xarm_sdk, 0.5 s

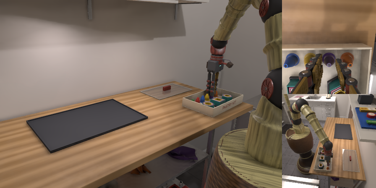R 301 -620 49, 0 0 -100, -34 -94 0, 28. Base. Camera 136 634 446, 41 -85 -33, -90 -45 2
arm.set_servo_cartesian([301.3, -619.8, 48.7, -179.8, 0.1, -20.2])
arm.set_gripper_position(182)
base.move(0.0, 0.0, 0.0)

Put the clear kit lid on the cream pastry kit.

arm.set_servo_cartesian([337.2, -621.8, 95.8, -179.9, 0.0, -34.5])
arm.set_gripper_position(163)
base.move(-0.1, -0.2, 0.0)
